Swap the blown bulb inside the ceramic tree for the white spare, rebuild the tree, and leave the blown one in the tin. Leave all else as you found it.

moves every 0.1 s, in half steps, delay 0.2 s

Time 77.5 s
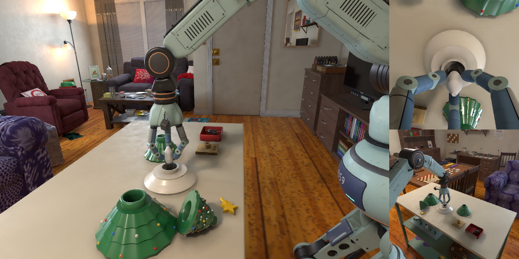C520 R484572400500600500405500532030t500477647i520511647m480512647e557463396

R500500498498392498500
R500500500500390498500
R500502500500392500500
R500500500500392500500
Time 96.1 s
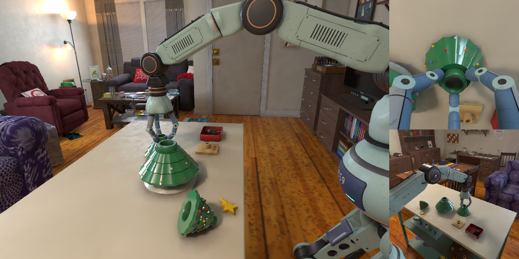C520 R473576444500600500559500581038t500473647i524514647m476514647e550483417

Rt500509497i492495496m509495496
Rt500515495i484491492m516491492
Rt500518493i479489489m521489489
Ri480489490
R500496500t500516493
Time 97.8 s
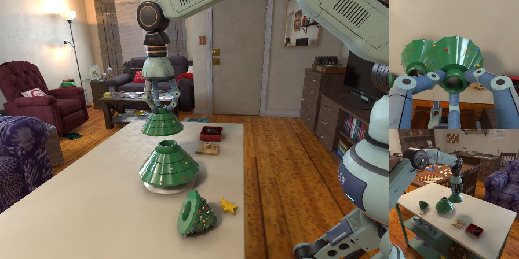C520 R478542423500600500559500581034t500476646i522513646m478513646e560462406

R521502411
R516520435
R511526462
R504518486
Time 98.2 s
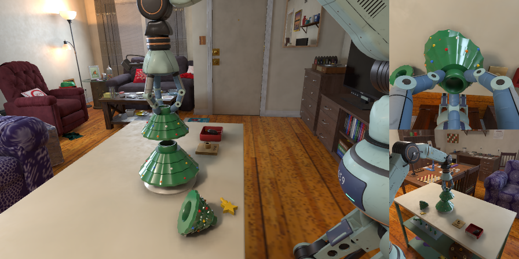C520 R483540403500600500559500581034t500476646i522513646m478513646e566454397

hold
hold
R500498500
R500500500
R500510498
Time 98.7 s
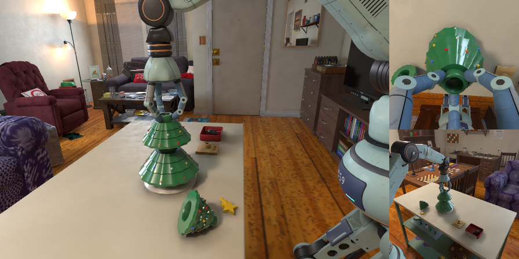C520 R484543400500600500559500581034t500476646i522513646m478513646e566453395

R500522498
R500522500
R500518500i481489490m521490489
R500514500
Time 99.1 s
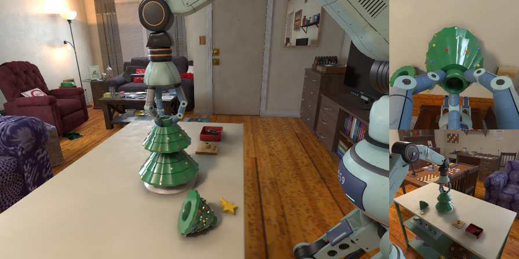C520 R484547400500600500559500581034t500476646i522513646m478513646e565454395

R500514500
hold
hold
hold
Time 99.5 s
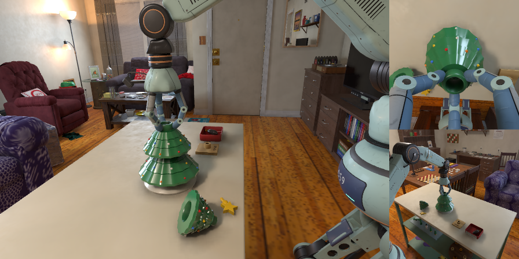C520 R483550400500600500559500581034t500476646i522513646m479513646e564455396

Rt500511495i485492493m516492493
Rt500504499i495497498m506497498
R500496500t500499500i501500500m499500500
R500492500t500497500i503501500m497502500
R500472500t500495500i504502500m496502500
R502454498500496502500t500493500i505503500m494503500
R508454492500486506500m496502500
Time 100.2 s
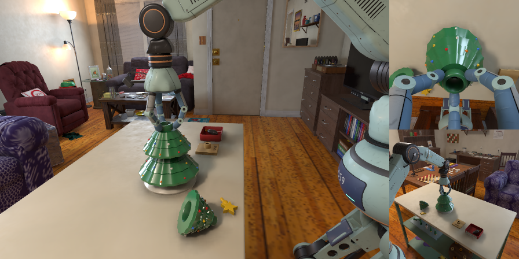C520 R483548400500600500559500581039t500473646i524514646m476514646e565455396

R513464482500472512500t500497500i502501500
R527482463503446522500
R542500447505424532500
R556516432511412538500
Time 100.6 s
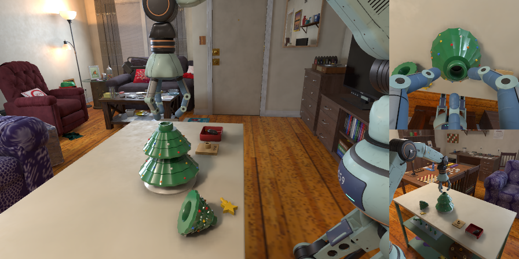C520 R485540397493600500544504590049t500467646i528517646m472517647e574446394

R564530422515406540500
R564540420519408537500
R562550422521416537500
R560558424513440538500
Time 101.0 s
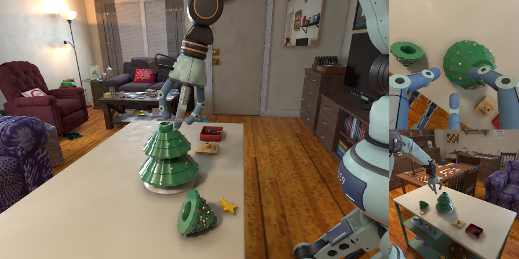C520 R497544382466594495479497598050t500467646i528517646m472517647e591436390

R558562426503464538500
R554568430503472542500
R552574432507480544500
R546578439505500534500
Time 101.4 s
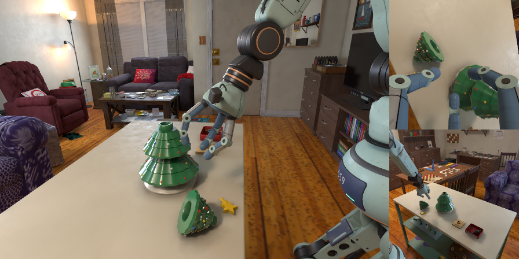C520 R507555367446583487447479582050t500467646i528517646m472517647e593435388

R537578451499522522500
R523566467498526512500
R513550482500522504500
R506526492
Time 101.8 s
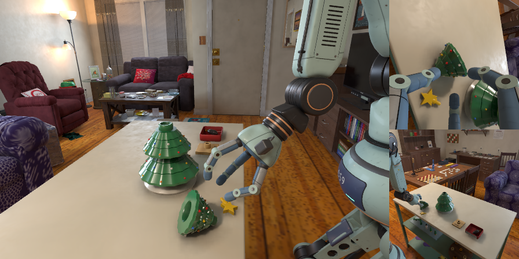C520 R518574353427568491456463582050t500467646i528517646m472517647e575448371

hold
hold
hold
Rt500501500i508504500m500499500
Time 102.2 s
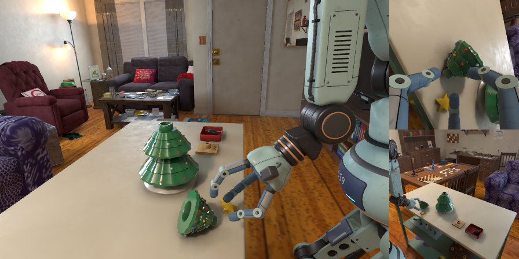C520 R519578352426567497462463585050t500467646i528516646m472517647e573451367

Ri510506502
Ri510506501
Ri510506501
Ri510506500
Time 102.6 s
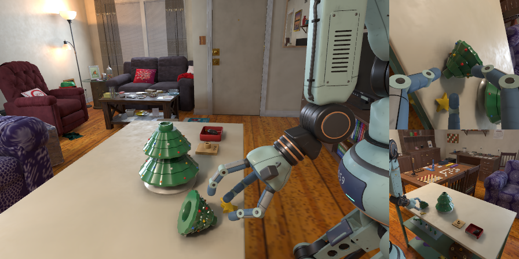C520 R519578352426567497462463585054t500468646i536521647m472516646e573451367

Ri511506500
Ri511506499
Ri511506499
Ri511506498
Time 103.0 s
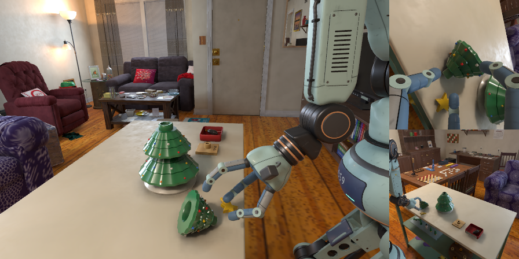C520 R519578352426567497462463585063t500468646i547527648m472516646e573451367

Ri510506498
Ri510506497
Ri510506497
Rt500506500i497498503m505497500
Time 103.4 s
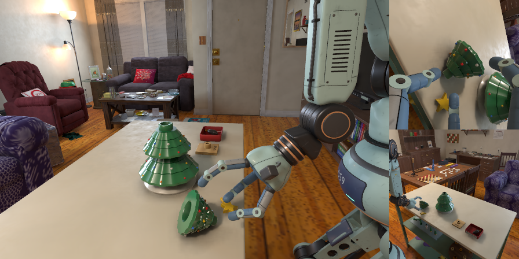C520 R519578352426567497462463585073t500468646i560535646m472516646e573451367

Ri504502500
Ri507504498
Rt500501500i510506496m502499500
Ri508505496
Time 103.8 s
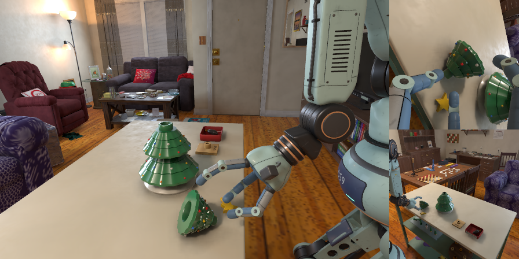C520 R519578352426567497462463585070t500473646i565537646m476514647e573451367

Ri506504498
hold
Ri503502499
Ri504502498
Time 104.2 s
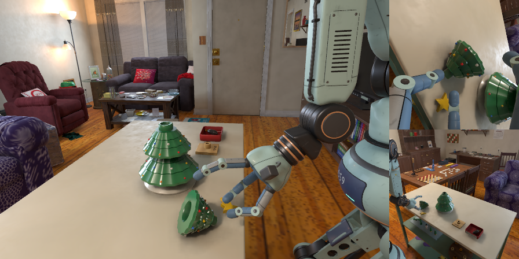C520 R519578352426567497462463585078t500473646i576544642m477513647e573451367

hold
Ri503502499
Ri502501499
Ri502501499
R498502500
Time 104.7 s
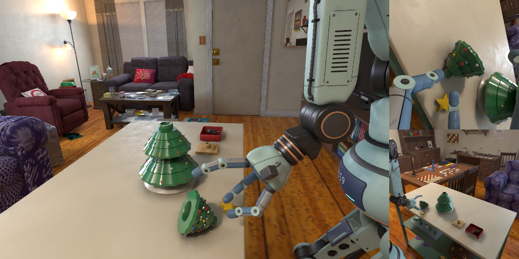C520 R519578352426567497462463585081t500473646i580547640m477513646e573451367

R492510502
R484522504500498500500
R480528505
R480526503500496500500
R482522503
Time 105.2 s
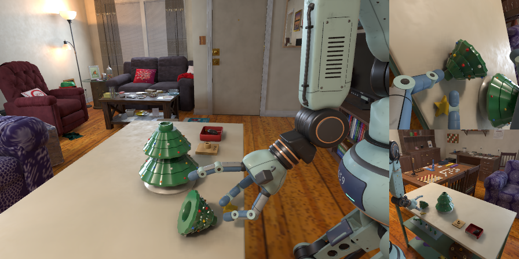C520 R516582353426567496462463584082t500473646i581547639m477513646e569454367

R486520500
R488516498
R490512500
R494506500
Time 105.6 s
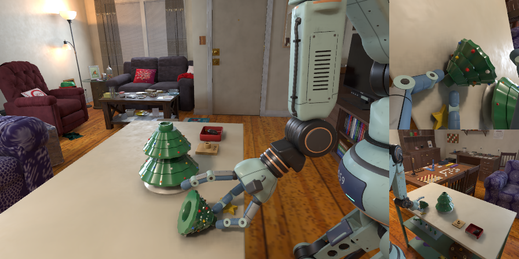C520 R512587353426567495460463584082t500473646i581547639m477513646e565459366

R498502500
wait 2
Rt500504500m503498500
hold
Rm503499500
hold
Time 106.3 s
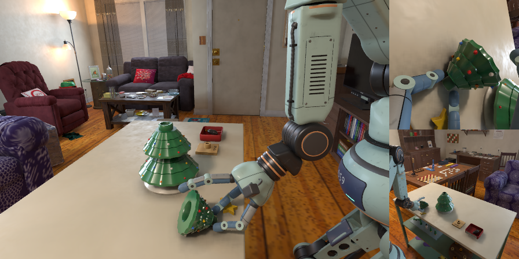C520 R512587353426567495460463584080t500475646i581547639m478512647e564459366

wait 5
Rt500505501m503498501
hold
Rt500505501
Rt500505500m503498500
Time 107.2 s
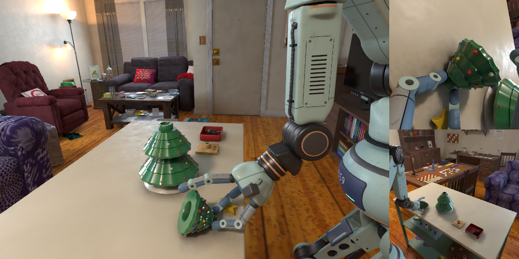C520 R512587353426567495460463584075t500480647i581547639m481511647e564459366

Rt500505500m503498500
Rt500505500m502497500
Rt500505500m502496500
Rt500506499m502494500
Rt500507498m502493499
